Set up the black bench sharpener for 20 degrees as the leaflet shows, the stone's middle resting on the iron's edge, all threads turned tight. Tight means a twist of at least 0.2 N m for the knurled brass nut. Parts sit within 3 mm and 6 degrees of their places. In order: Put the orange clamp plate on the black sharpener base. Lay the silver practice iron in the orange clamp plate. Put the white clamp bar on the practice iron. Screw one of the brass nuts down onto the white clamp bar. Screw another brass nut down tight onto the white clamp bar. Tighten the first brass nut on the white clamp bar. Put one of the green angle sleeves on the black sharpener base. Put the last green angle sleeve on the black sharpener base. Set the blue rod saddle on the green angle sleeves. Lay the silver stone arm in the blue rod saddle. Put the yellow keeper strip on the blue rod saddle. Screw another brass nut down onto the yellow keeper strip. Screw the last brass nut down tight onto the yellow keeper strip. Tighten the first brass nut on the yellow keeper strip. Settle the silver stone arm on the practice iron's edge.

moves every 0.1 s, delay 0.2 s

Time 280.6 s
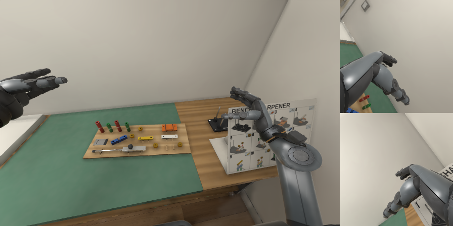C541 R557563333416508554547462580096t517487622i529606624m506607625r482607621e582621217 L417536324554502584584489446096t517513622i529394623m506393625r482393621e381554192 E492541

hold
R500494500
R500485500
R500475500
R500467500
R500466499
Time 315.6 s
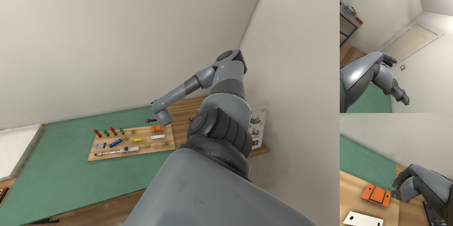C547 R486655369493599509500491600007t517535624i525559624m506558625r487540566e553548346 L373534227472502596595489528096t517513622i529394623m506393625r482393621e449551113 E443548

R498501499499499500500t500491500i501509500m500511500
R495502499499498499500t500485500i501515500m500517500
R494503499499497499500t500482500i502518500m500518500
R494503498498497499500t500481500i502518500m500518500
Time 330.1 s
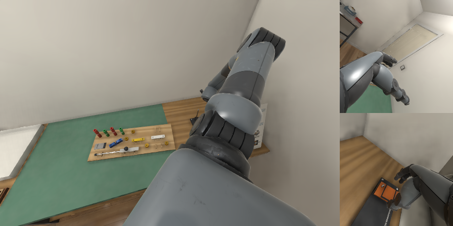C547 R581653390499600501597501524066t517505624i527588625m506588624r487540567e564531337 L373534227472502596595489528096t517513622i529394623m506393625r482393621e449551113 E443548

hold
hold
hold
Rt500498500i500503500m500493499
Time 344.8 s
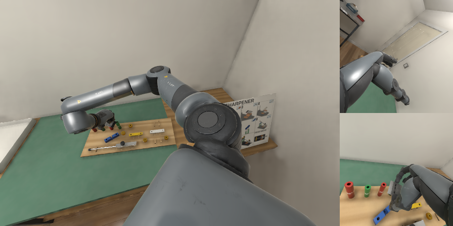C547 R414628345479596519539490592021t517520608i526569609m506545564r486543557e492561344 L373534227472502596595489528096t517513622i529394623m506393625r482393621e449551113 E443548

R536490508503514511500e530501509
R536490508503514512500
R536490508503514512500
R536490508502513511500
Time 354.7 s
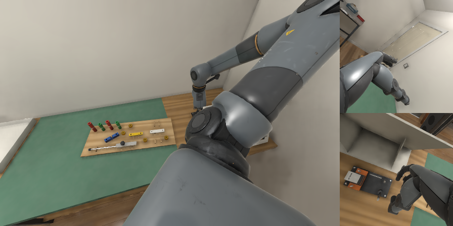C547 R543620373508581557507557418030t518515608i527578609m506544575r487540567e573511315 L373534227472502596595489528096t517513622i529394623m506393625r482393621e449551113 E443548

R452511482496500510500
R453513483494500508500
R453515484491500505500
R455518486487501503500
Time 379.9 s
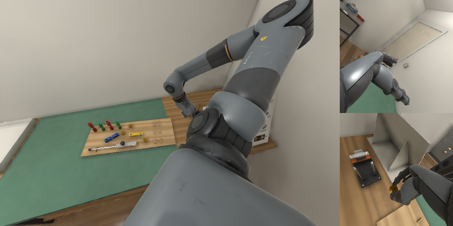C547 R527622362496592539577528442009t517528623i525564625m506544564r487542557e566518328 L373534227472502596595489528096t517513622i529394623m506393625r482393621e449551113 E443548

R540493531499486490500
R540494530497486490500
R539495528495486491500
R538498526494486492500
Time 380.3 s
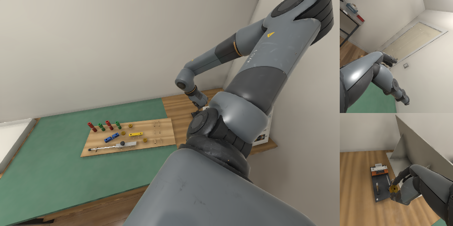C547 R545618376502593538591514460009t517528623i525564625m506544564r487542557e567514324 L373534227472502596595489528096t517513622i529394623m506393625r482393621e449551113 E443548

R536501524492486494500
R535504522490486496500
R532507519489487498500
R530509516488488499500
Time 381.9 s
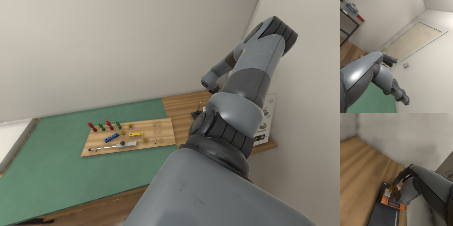C547 R581637398501600500600499509009t517528623i525564625m506544564r487542557e565526334 L373534227472502596595489528096t517513622i529394623m506393625r482393621e449551113 E443548

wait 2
R500501500
R500503500500500501500
R500504500499500502500
R500504500
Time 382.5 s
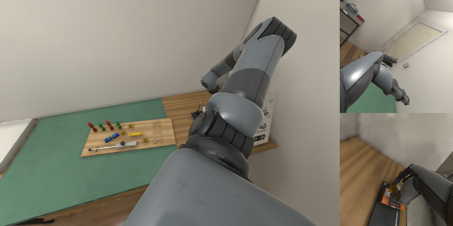C547 R581637398501600500600499509009t517528623i525564625m506544564r487542557e565526334 L373534227472502596595489528096t517513622i529394623m506393625r482393621e449551113 E443548

R500505500500500501500
R500505500500500501500
R500504500
R500504500
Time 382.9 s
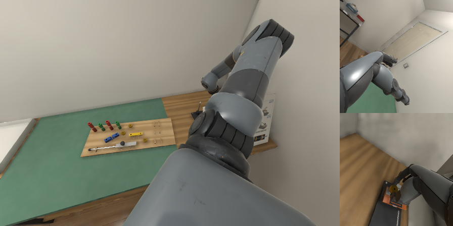C547 R581640398499600499600501509009t517528623i525564625m506544564r487542557e565527335 L373534227472502596595489528096t517513622i529394623m506393625r482393621e449551113 E443548

R500505500
R500505500
R500503500
R500500500
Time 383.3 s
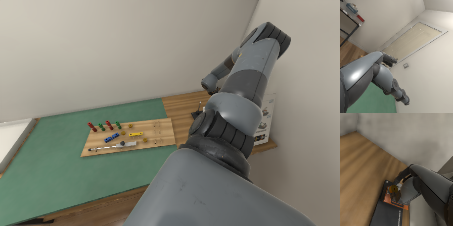C547 R581642398499600499600502509009t517528623i525563625m506544564r487542557e565529335 L373534227472502596595489528096t517513622i529394623m506393625r482393621e449551113 E443548

hold
hold
R500500500
hold
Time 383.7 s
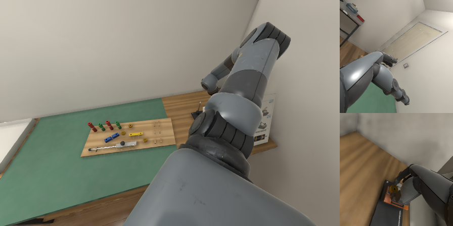C547 R581642398499600499600502509009t517528623i525563625m506544564r487542557e565529336 L373534227472502596595489528096t517513622i529394623m506393625r482393621e449551113 E443548

hold
R500500500500504500500
R499500500500518500500
R499501500499530500500
R499501501499535500500
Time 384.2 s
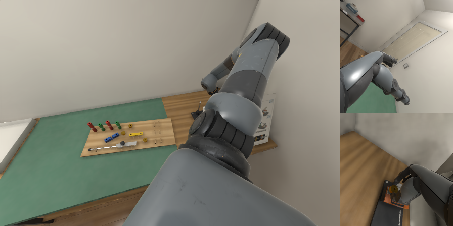C547 R581641398499600499600501503009t517528623i525563625m506544564r487542557e564529336 L373534227472502596595489528096t517513622i529394623m506393625r482393621e449551113 E443548

R499501501499531499500
R499501500499518500500
R499500500500506500500
R500500500500501500500
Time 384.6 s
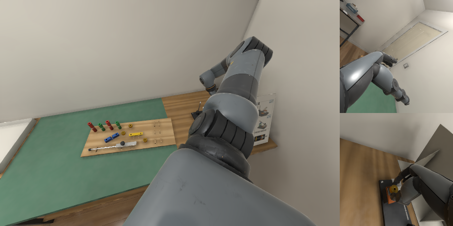C547 R581642398499600498590500457009t516528623i525563625m506544564r487542557e562538340 L373534227472502596595489528096t517513622i529394623m506393625r482393621e449551113 E443548

hold
hold
R500501500501500499500t502508498i499492497r500501499
R499501500502500499500t501502500i500498500r500500499
R494500501t500499500i500501500r500499500
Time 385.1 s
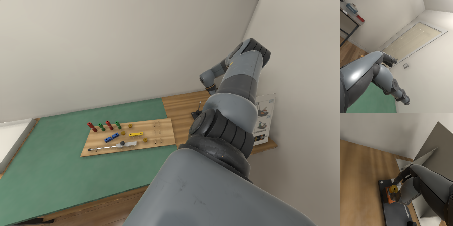C547 R581642398499600498589500455009t516528623i525563625m506544564r487542557e562539341 L373534227472502596595489528096t517513622i529394623m506393625r482393621e449551113 E443548

R488499502t500498500i500501500r500499501
R482500502t500497500i500500499
R478500501t500497500i500498499
R476500496t500493500i500498499m500500503r500500502
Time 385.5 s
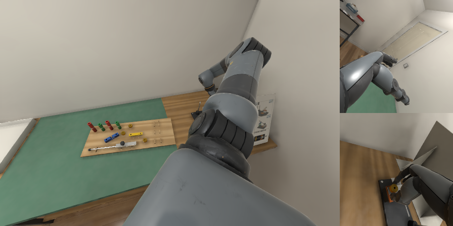C547 R579641398500600500589500455013t516527623i526570626m506544564r487542557e561538341 L373534227472502596595489528096t517513622i529394623m506393625r482393621e449551113 E443548

R475500494m500500506r500499505 L498501499
R484500502i499489498m500499507r500499505
R498500511t501498500i499490498m500500507r500499506
R511501513i500498499m500500505r500500505 L500500502
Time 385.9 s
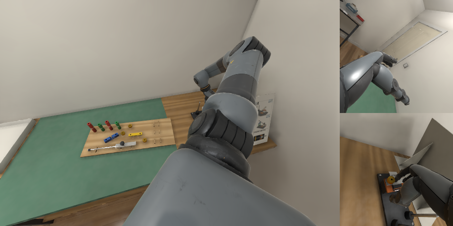C547 R571641396500600500589500455024t516521623i526579626m506544566r487541559e561538341 L373534227472502596595489528096t517513622i529394623m506393625r482393621e449551113 E443548

R520501514
R525501513i500506501m500500502 L502499502
R524502510i501511503
R514503500i501514503 L502499502
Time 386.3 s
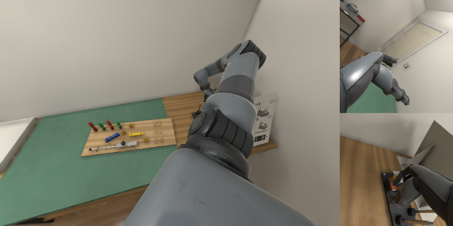C547 R573641402499600500589501455017t517520623i525563622m506544574r487540566e561541342 L373534227472502596595489528096t517513622i529394623m506393625r482393621e450551113 E443548

R502501490i501509502
R490499486i500501500
R481498486i500498500 L498501497
R477499487
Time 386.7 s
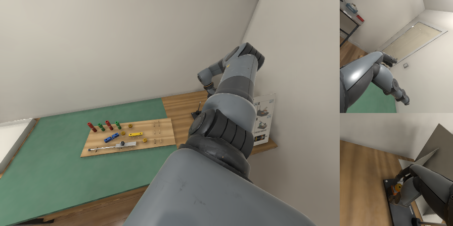C547 R578642402499600500589500455024t517520623i526575625m506544575r487541566e560541341 L373534228472502596595489528096t517513622i529394623m506393625r482393621e448551113 E443548

R477500490i499489499 L499500498
R485500500i499486499
R496500511i499487498
R510501515
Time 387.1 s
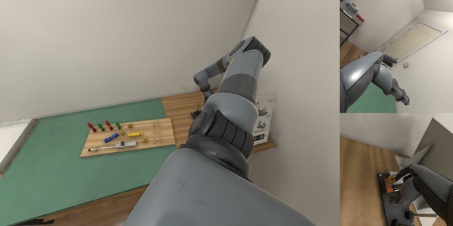C547 R571641396500600500589500455027t517519623i527581626m506544575r487541566e561538341 L373534227472502596595489528096t517513622i529394623m506393625r482393621e449551113 E443548

R520501515i500498500
R524501514i500504501 L503499502
R523502511i501510503 L503499502
R514502500i501512503 L502499502
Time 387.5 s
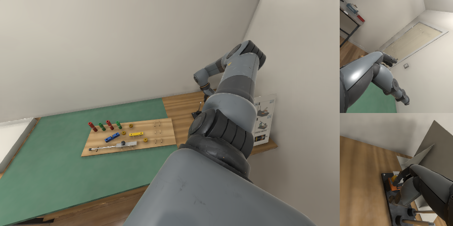C547 R573641401499600500589501455017t517519623i525562622m506544575r487541566e561541342 L373534227472502596595489528096t517513622i529394623m506393625r482393621e450552113 E443548

R502501491i501508501
R489499486i500503500
R480499486 L498501498
R477500486
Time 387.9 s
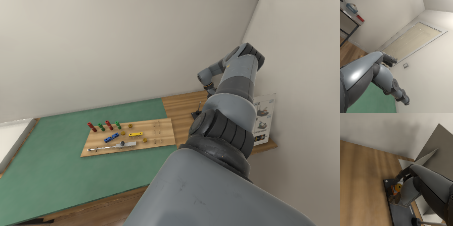C547 R578642402499600500589501455022t517520623i526573625m506544575r487541566e560542341 L373534227472502596595489528096t517513622i529394623m506393625r482393621e448551113 E443548

R477500489i499489499 L498501498
R485499500i499485499
R497500511i499487498 L498500500
R510501514i500495499
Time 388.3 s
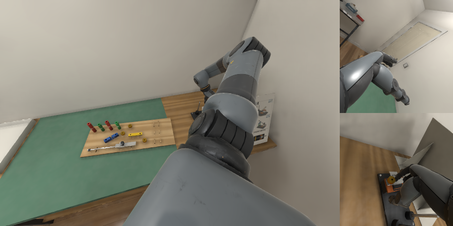C547 R571642396500600500589500455027t517519623i527581625m506544575r487541566e561538341 L373534227472502596595489528096t517513622i529394623m506393625r482393621e449552113 E443548

R519501515 L502499502
R524501514i500505501 L503499502
R523502511i501510503 L503499502
R514503500i501512503 L502499502
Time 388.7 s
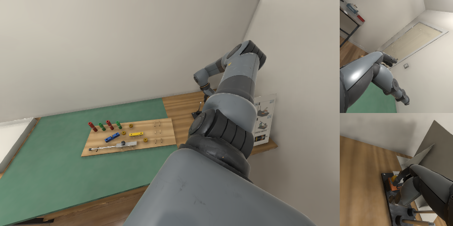C547 R573641401499600500589501455017t517519623i525562622m506544575r487541566e561541342 L373534227472502596595489528096t517513622i529394623m506393625r482393621e450552113 E443548

R502501490i501508502
R490499486i500503500
R480498486i500500499 L498501497
R477500486i500496499
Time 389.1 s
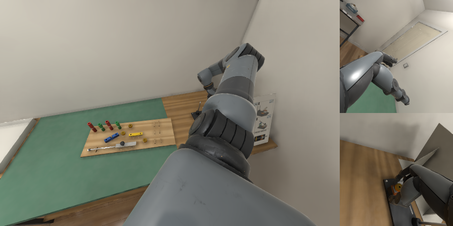C547 R578642402499600500589500455023t517520623i526573625m506544575r487541566e560542341 L373534228472502596595489528096t517513622i529394623m506393625r482393621e448551113 E443548

R477500489i499489499
R485499500i499486499 L498501499
R496500511i499488499
R510501515
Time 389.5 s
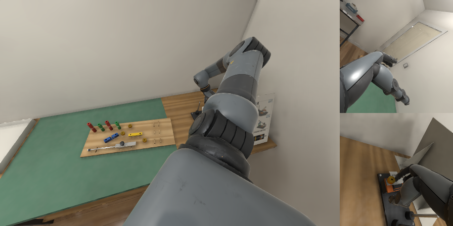C547 R571642396500600500589500455026t517519623i527580625m506544575r487541566e561538341 L373534227472502596595489528096t517513622i529394623m506393625r482393621e449552113 E443548

R520501515i500499500 L502499502
R524501514i501505501
R523502511i501510502 L502499502
R514502500i501513503 L501499502
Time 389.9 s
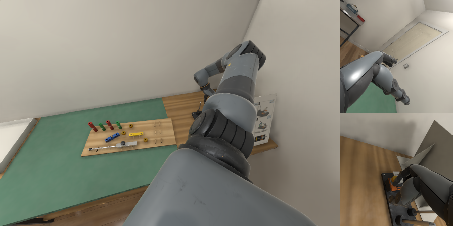C547 R573641402499600500589501455017t517519623i525562622m506544575r487541566e561541342 L373534227472502596595489528096t517513622i529394623m506393625r482393621e450552113 E443548

R501501490
R489499486i500502500
R481499486 L499501497
R477500486
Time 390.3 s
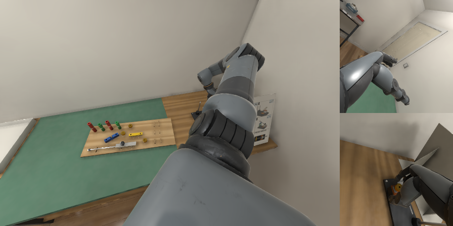C547 R578642402499600500589501455023t517520623i526574625m506544575r487541566e560542341 L373534228472502596595489528096t517513622i529394623m506393625r482393621e448551113 E443548

R477500489i499490499
R485499500i499486499 L498501499
R496500511i499487499
R509501515i500495499
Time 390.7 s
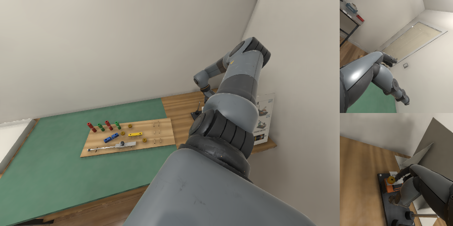C547 R571642396500600500589500455026t517519623i527580625m506544575r487541566e561538341 L373534227472502596595489528096t517513622i529394623m506393625r482393621e449552113 E443548

R520501515i500499500 L502499502
R524501514i500504501
R523502511i501510503 L502499502
R513502500i501513503 L501499502
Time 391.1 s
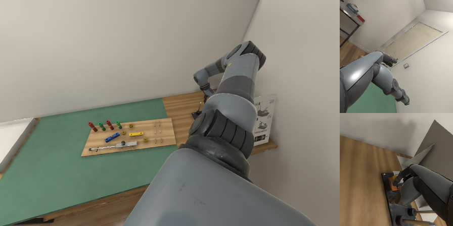C547 R573641401499600500589501455017t517519623i525562622m506544575r487541566e561541342 L373535227472502596595489528096t517513622i529394623m506393625r482393621e450552113 E443548

R504501491
R502499487i500502500
R503499488 L499501497
R504500492 L500500498
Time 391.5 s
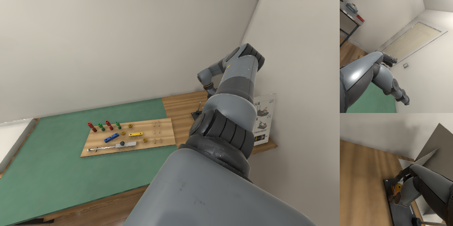C547 R578642402499600500589500455023t517519623i526573625m506544575r487541566e561542341 L373534228472502596595489528096t517513622i529394623m506393625r482393621e448551113 E443548

R504500495
R503500497
R501500499
hold
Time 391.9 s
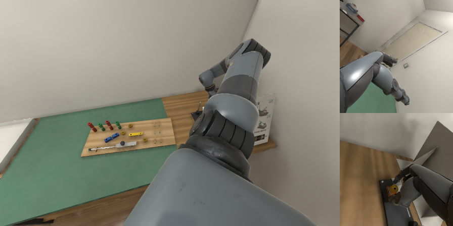C547 R580642398500600500589500455023t517519623i526573625m506544575r487541566e562539340 L373534227472502596595489528096t517513622i529394623m506393625r482393621e449552113 E443548

hold
hold
hold
R486500502
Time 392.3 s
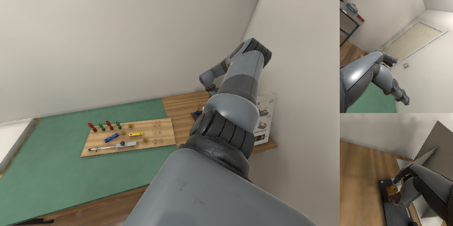C547 R581642398500600500589500455023t517519623i526573625m506544575r487541566e562539340 L373534227472502596595489528096t517513622i529394623m506393625r482393621e449552113 E443548

R473500501500500499500
R473500496
R476500492i499491499
R486500500i499486499
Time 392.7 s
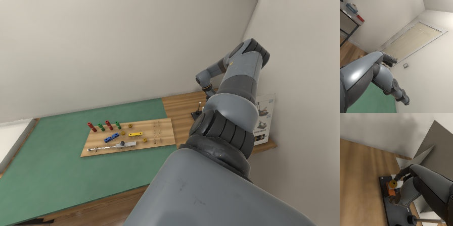C547 R574642398501600500589499455028t517519623i527583626m506544575r487541566e561539341 L373534227472502596595489528096t517513622i529394623m506393625r482393621e449552113 E443548

R498500510i499487498 L498501500
R510501514i500496499 L500500501
R519501515 L502499502
R524501515i501506501
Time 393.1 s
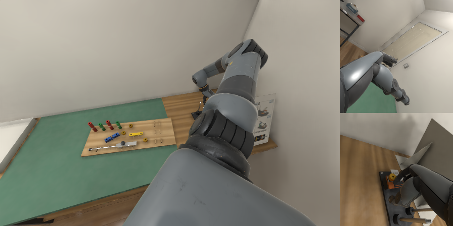C547 R571641399500600500589500455020t517519623i525568624m506544575r487541566e562540341 L373534227472502596595489528096t517513622i529394623m506393625r482393621e450552113 E443548

R523502511i501511503 L502499502
R514502500i501513503
R502501490500500500500
R490499486i500501500
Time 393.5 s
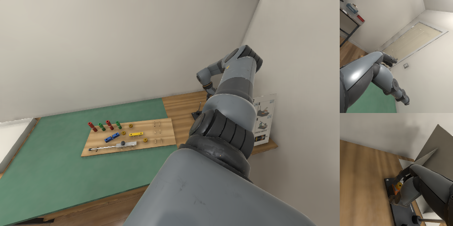C547 R578642404500600500589500455022t517519623i526571625m506544575r487541566e560544342 L373534228472502596595489528096t517513622i529394623m506393625r482393621e449552113 E443548

R481499486 L498501497
R477500486i500495499
R477500489i499488499
R485500500i499485499
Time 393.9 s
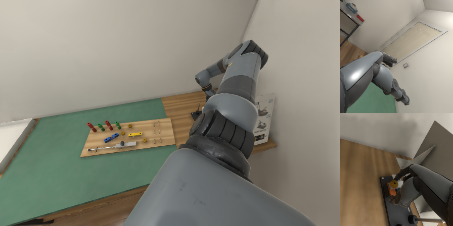C547 R574642398501600500589499455028t517519623i527584625m506544575r487541566e561540341 L373534227472502596595489528096t517513622i529394623m506393625r482393621e448552113 E443548

R497500511i499488499 L499501500
R510501514i500497500
R519501514i500502500 L502499501
R524501513i501507501 L502498502
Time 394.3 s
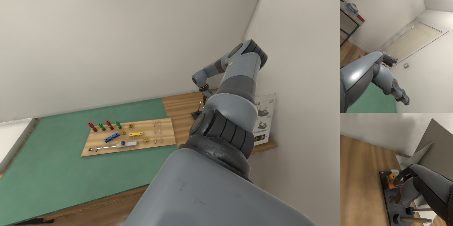C547 R571642399500600500589500455020t517519623i525568624m506544575r487541566e562540341 L373535227472502596595489528096t517513622i529394623m506393625r482393621e450552113 E443548

R523502510i501512502e497507503
R515502501i501515503 L501499502
R504501491i501511502 L501500501
R503499487i500501500
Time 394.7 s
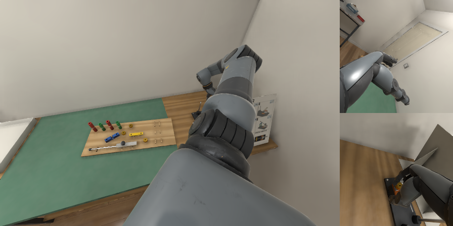C547 R578642404500600500589499455021t517520623i526570624m506544575r487541566e560544342 L373534227472502596595489528096t517513622i529394623m506393625r482393621e449552113 E443548

R504499488 L499501498
R504500491i500497499 L499500498
R503500495i500498500
R502501498
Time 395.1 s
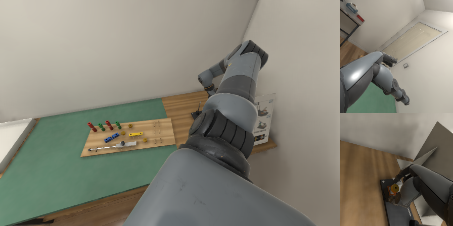C547 R580642399500600500589500455023t517519623i526574625m506544575r487541566e562540341 L373534228472502596595489528096t517513622i529394623m506393625r482393621e449552113 E443548

R501500499
hold
hold
hold
